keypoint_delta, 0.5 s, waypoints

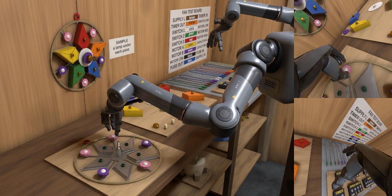R 383 302 1569, 0 100 0, -30 0 95, 96, tips 17 -13 122, 29 106 123, 6 107 125, -18 107 121. L -132 525 1005, -1 100 0, 50 0 -86, 33, tips 17 -22 124, 26 -71 124, 6 -72 124, -13 -40 66. Base. Camera 586, 0 36 93, 100 0 0

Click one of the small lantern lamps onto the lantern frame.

R501500500499500500499500500 L584453531481501524514498500t501492499i500506500m500507499r500500500 B500500500
